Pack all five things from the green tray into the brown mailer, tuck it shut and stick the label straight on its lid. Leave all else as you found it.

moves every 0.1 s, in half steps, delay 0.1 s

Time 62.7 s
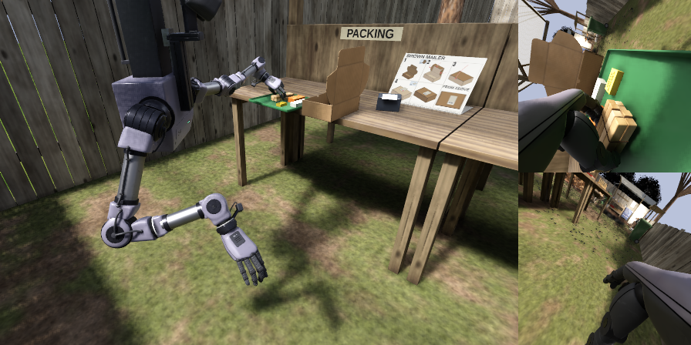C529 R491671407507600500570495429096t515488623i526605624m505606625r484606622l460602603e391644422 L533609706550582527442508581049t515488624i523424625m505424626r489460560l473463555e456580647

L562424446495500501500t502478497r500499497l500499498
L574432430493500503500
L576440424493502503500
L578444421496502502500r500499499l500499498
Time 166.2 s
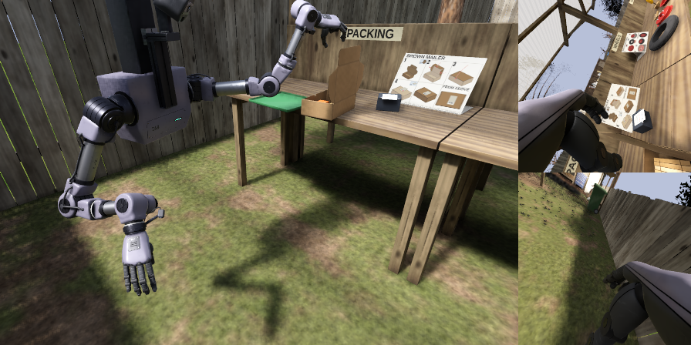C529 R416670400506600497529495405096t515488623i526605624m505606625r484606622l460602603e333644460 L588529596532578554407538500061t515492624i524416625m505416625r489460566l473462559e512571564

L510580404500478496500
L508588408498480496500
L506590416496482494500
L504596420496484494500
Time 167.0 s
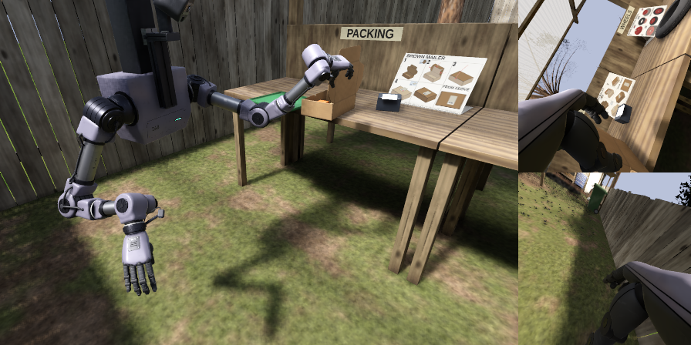C529 R416670401506600497529495405096t515488623i526605624m505606625r484606622l460602603e333644460 L588567559523577559415546473061t515492624i524416625m505416625r489460566l473462559e501597543

L487602433495486488500
L481600435495488488500
L477600437495490486500
L478584445495492488500
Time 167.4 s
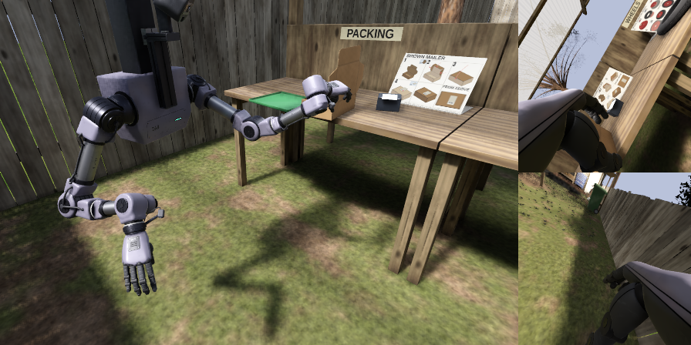C529 R416670401506600497529495405096t515488623i526605624m505606625r484606622l460602603e333644460 L585589545525577559423552464061t515492624i524416625m505416625r489460566l473462559e491609537

L484562459496494490500
L493530480498496494500
hold
hold
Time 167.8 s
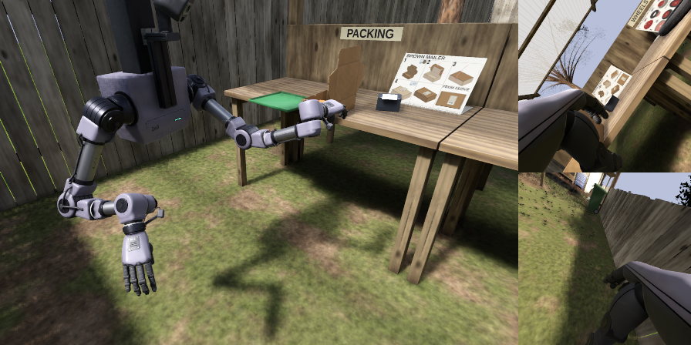C529 R416670400506600497529495405096t515488623i526605624m505606625r484606622l460602603e333644460 L582600537528577558428556460061t515492624i524416625m505416625r489460566l473462559e487613535

L500500502
hold
B494502502
B482506507
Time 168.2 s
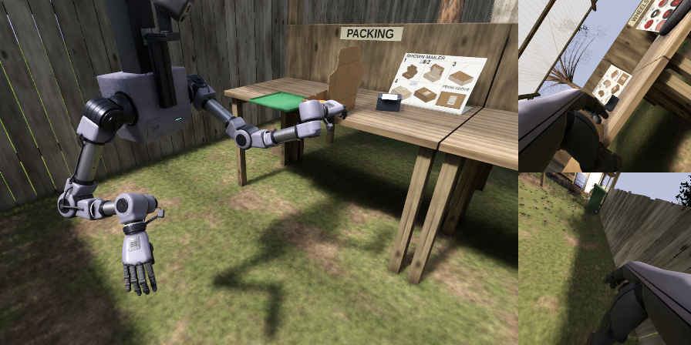C529 R416670401506600497529495405096t515488623i526605624m505606625r484606622l460602603e333644460 L582600538527577558428556460061t515492624i524416625m505416625r489460566l473462559e487613535

B468510512
B455513517
L494504508 B447516520
B444517521
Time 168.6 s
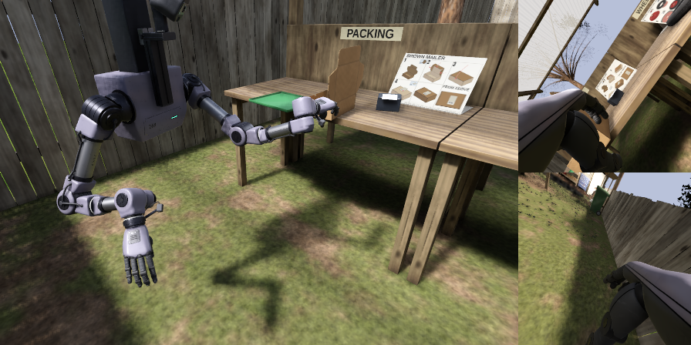C529 R411670413506600497533495406096t515488623i526605624m505606625r484606622l460602603e324644471 L571600557525577559429556457061t515492624i524416625m505416625r489460566l473462559e475613553

B445517521
B451515519
B461512515
B474508510
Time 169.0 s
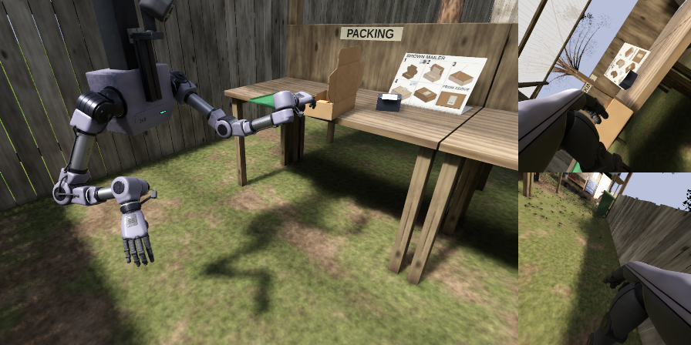C529 R401671432506600498539495408096t515488623i526605624m505606625r484606622l460602603e312644483 L553600585521577560432556453061t515492624i524416625m505416625r489460566l473462559e458613574

B488503504
B492503503
B484507507
B469514513
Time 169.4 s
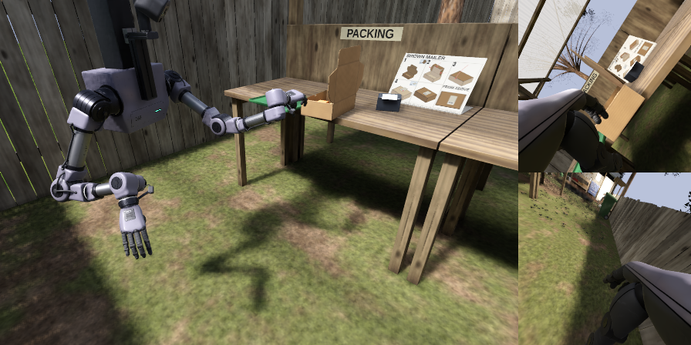C529 R400670436507600497540495409096t515488623i526605624m505606625r484606622l460602603e309644487 L548600591521577560433556451061t515492624i524416625m505416625r489460566l473462559e453613580

B456519517
B448523520
B445524521
B448522520
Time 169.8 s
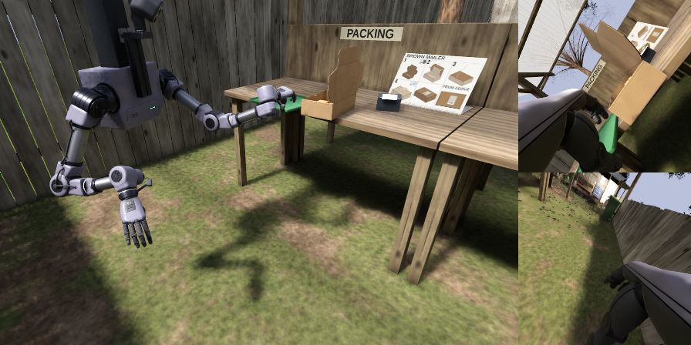C529 R391671455507600498545495411096t515488623i526605624m505606625r484606622l460602603e298644501 L532600618517577562435556448061t515492624i524416625m505416625r489460566l473462559e437613602

B454519518
B465515514
B478510509
hold
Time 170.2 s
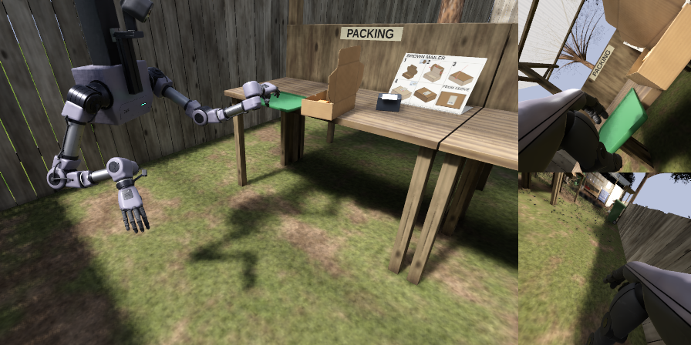C529 R382671472507600498549495413096t515488623i526605624m505606625r484606622l460602603e289644511 L515600641514577562438556445061t515492624i524416625m505416625r489460566l473462559e423613618

hold
hold
hold
hold
